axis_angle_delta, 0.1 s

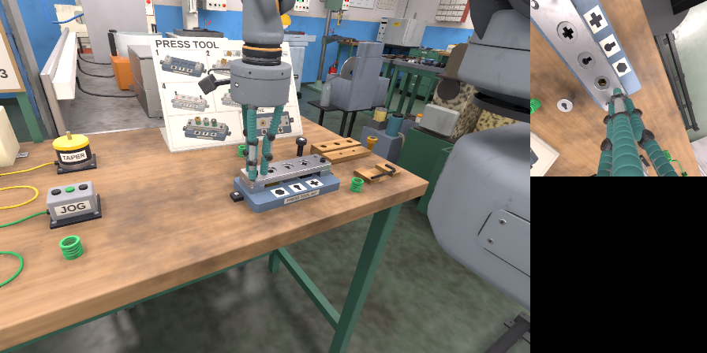R 477 162 70, 1 0 -100, -97 -24 -1, 19. Camera 49 396 335, 74 -45 -50, -48 -87 7

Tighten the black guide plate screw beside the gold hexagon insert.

position: 0.0 0.0 0.0; rotation: 0.00 0.00 1.00 29.5
